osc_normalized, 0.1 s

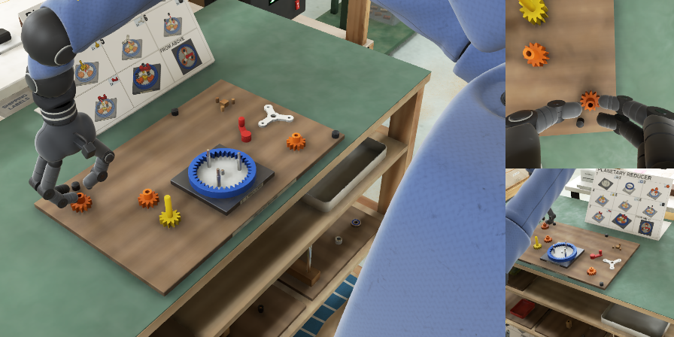R 749 210 50, 0 0 -100, 3 100 0, 24, tips 0 -24 159, 15 22 160, -15 22 160. Camera -186 630 927, 55 -52 -65, -69 -72 -2

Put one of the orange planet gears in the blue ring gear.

[0.006, -0.005, -0.031, 0.000, 0.000, 0.000, 0.69, 0.000, 0.000, 0.000, 0.000, 0.000, 0.000, 0.000, 0.000, 0.000]
